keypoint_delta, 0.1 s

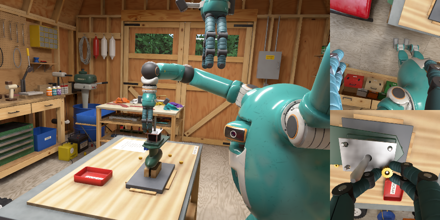R -57 246 960, 0 100 -1, -8 -1 -100, 11, tips 0 -14 146, 12 15 147, -12 14 148. L 99 -19 542, 0 100 0, 3 0 100, 126, tips 0 75 145, 12 -74 147, -12 -74 147. Base. Camera 485, 1 17 99, 100 -5 0

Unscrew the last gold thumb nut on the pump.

R500500501499500489502501512t500504500i500498499m500497499 L500500500 B500500500
